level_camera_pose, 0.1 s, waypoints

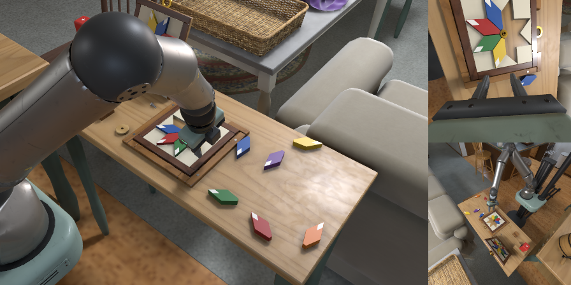R -21 737 698, 6 95 30, 65 -27 71, 46. Base. Camera 809, 0 72 69, 100 0 0
R495684425506595530565473571046 B500500500

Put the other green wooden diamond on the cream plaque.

R499684417524595518564470571046 B501500500
